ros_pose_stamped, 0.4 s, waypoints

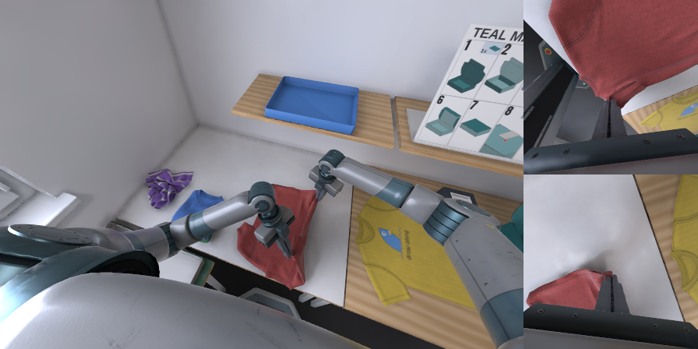R 636 -86 845, 9 -6 -99, -52 -85 0, 3. L 335 -3 907, -20 -43 -88, 90 -44 0, 3. Base. Head 18 52. Camera 127 24 1593, 58 19 -79, 31 -95 0
right_pose: {position: {x: 0.6355, y: -0.0859, z: 0.8448}, orientation: {x: 0.961, y: -0.271, z: 0.053, w: 0.016}}
right_gripper: {position: 0.0027}
left_pose: {position: {x: 0.3351, y: -0.0027, z: 0.9073}, orientation: {x: 0.822, y: 0.514, z: -0.206, w: 0.131}}
left_gripper: {position: 0.0028}
base: {forward: 0.0000, left: 0.0000, turn_left: 0.000}
head: {pan: 0.315, tilt: 0.909}

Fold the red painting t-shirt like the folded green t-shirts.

right_pose: {position: {x: 0.6357, y: -0.0782, z: 0.8443}, orientation: {x: 0.897, y: -0.437, z: 0.060, w: 0.031}}
right_gripper: {position: 0.0000}
left_pose: {position: {x: 0.3397, y: 0.0284, z: 0.8860}, orientation: {x: 0.829, y: 0.494, z: -0.224, w: 0.135}}
left_gripper: {position: 0.0044}
